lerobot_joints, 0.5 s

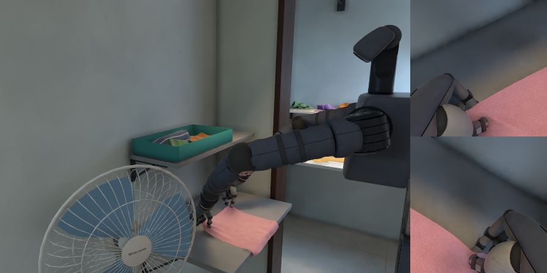R joints 75 21 -119 63 72 -26 64, 633 -98 792, -18 24 -96, 98 5 -17, 0, tips 15 39 123, 17 52 125, 7 44 67, -10 41 59, -22 41 54. L joints 76 27 -120 67 77 -20 59, 621 129 795, -18 -30 -94, -98 8 16, 0, tips 15 -40 123, 17 -52 124, 7 -45 63, -10 -43 56, -22 -42 51. Torso joints 765. Base. Camera 24 1109 1419, 51 -83 -21, -85 -52 0
{"right_j1.pos": 75.5, "right_j2.pos": 20.7, "right_j3.pos": -119.1, "right_j4.pos": 62.7, "right_j5.pos": 71.8, "right_j6.pos": -26.2, "right_j7.pos": 64.4, "right_grip.pos": 0, "right_thumb_x.pos": 14.5, "right_thumb_y.pos": 38.6, "right_thumb_z.pos": 123.3, "right_index_x.pos": 16.7, "right_index_y.pos": 52.3, "right_index_z.pos": 124.7, "right_middle_x.pos": 6.6, "right_middle_y.pos": 44.1, "right_middle_z.pos": 66.6, "right_ring_x.pos": -10.0, "right_ring_y.pos": 41.4, "right_ring_z.pos": 59.3, "right_little_x.pos": -21.9, "right_little_y.pos": 40.9, "right_little_z.pos": 53.8, "left_j1.pos": 76.0, "left_j2.pos": 27.0, "left_j3.pos": -120.3, "left_j4.pos": 66.9, "left_j5.pos": 76.8, "left_j6.pos": -20.3, "left_j7.pos": 58.6, "left_grip.pos": 0, "left_thumb_x.pos": 14.9, "left_thumb_y.pos": -39.9, "left_thumb_z.pos": 123.0, "left_index_x.pos": 16.8, "left_index_y.pos": -51.8, "left_index_z.pos": 123.6, "left_middle_x.pos": 6.5, "left_middle_y.pos": -44.9, "left_middle_z.pos": 62.7, "left_ring_x.pos": -10.1, "left_ring_y.pos": -43.0, "left_ring_z.pos": 55.9, "left_little_x.pos": -21.9, "left_little_y.pos": -42.0, "left_little_z.pos": 50.7, "t1.pos": 764.6, "forward.pos": 0.0, "left.pos": 0.0, "turn_left.pos": 0.0}

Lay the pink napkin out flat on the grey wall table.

{"right_j1.pos": 74.5, "right_j2.pos": 19.2, "right_j3.pos": -118.1, "right_j4.pos": 58.6, "right_j5.pos": 76.3, "right_j6.pos": -26.1, "right_j7.pos": 58.9, "right_grip.pos": 0, "right_thumb_x.pos": 15.8, "right_thumb_y.pos": 41.4, "right_thumb_z.pos": 122.6, "right_index_x.pos": 17.5, "right_index_y.pos": 49.9, "right_index_z.pos": 123.8, "right_middle_x.pos": 6.6, "right_middle_y.pos": 44.1, "right_middle_z.pos": 66.7, "right_ring_x.pos": -10.0, "right_ring_y.pos": 41.3, "right_ring_z.pos": 59.3, "right_little_x.pos": -21.6, "right_little_y.pos": 40.9, "right_little_z.pos": 53.9, "left_j1.pos": 74.8, "left_j2.pos": 24.7, "left_j3.pos": -118.8, "left_j4.pos": 61.6, "left_j5.pos": 84.3, "left_j6.pos": -21.6, "left_j7.pos": 49.0, "left_grip.pos": 0, "left_thumb_x.pos": 16.2, "left_thumb_y.pos": -46.1, "left_thumb_z.pos": 121.0, "left_index_x.pos": 17.7, "left_index_y.pos": -46.3, "left_index_z.pos": 121.8, "left_middle_x.pos": 6.5, "left_middle_y.pos": -44.9, "left_middle_z.pos": 63.0, "left_ring_x.pos": -10.1, "left_ring_y.pos": -42.6, "left_ring_z.pos": 56.0, "left_little_x.pos": -21.4, "left_little_y.pos": -41.7, "left_little_z.pos": 50.8, "t1.pos": 764.6, "forward.pos": -0.1, "left.pos": 0.0, "turn_left.pos": 0.0}
